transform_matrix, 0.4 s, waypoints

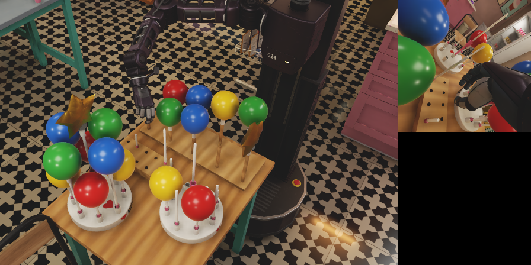R 525 -298 213, 17 0 -98, 50 86 9, 24, tips 12 21 104, 20 57 105, 5 57 106, -8 34 55, -18 33 50. Base. Camera 1254 356 1204, -58 -35 -74, -55 83 4
matrix: -0.850 0.498 0.173 0.525 0.506 0.862 0.004 -0.298 -0.147 0.091 -0.985 0.213; gripper: 0.024; thumb: 0.012 0.021 0.104; index: 0.020 0.057 0.105; middle: 0.005 0.057 0.106; ring: -0.008 0.034 0.055; little: -0.018 0.033 0.050
base: 0.000 0.000 0.000

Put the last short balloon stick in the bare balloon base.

matrix: -0.847 0.496 0.191 0.535 0.501 0.865 -0.024 -0.343 -0.177 0.075 -0.981 0.132; thumb: 0.012 0.021 0.105; index: 0.020 0.058 0.106
